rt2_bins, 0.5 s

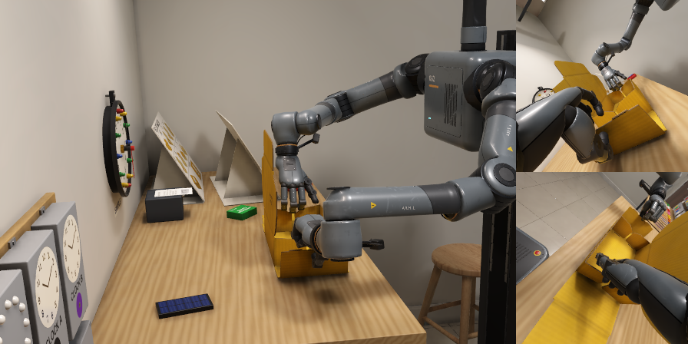R 528 -64 870, 1 -29 -96, 7 95 -29, 0, tips 66 95 79, 27 80 105, 6 85 111, -16 79 105. L 563 296 870, 10 -59 -80, -13 79 -60, 17, tips 17 -23 107, 26 -70 109, 6 -44 75, -13 -40 67. Base. Camera 812 1452 1331, -12 -97 -23, -99 13 -5

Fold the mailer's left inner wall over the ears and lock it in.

0 128 128 128 128 128 128 255 128 128 128 128 128 128 128 128 128 128 128 129 128 124 123 187 142 145 240 129 120 126 128 137 125 128 128 126 128 128 126 128 128 128
